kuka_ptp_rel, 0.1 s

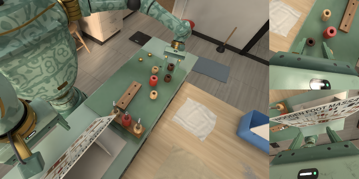R joints 134 35 -109 93 -97 113 -163, 476 -181 1191, 0 0 -100, 0 -100 0, 80. L joints 96 60 -104 61 156 -83 119, 557 408 972, 15 -54 -83, -97 -26 0, 53. Torso joints 339. Base. Camera 678 -137 1552, -29 47 -84, 82 58 4

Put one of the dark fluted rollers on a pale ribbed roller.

L: PTP_REL {A1 -0.77, A2 -0.60, A3 0.82, A4 -2.13, A5 0.49, A6 -1.20, A7 -0.71}
